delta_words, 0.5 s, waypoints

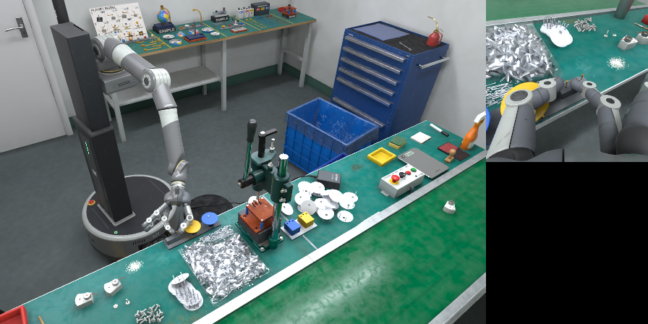R -240 1141 995, 6 44 -90, -100 -4 -8, 9, tips 0 -17 176, 30 125 157, 0 15 178, -30 125 157. Base. Camera 1937, 2 62 79, 100 -3 0

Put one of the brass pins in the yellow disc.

R down 2 near 3 tipaway 0 close 6t500504500i500500500m500495499r500500500 B500500500
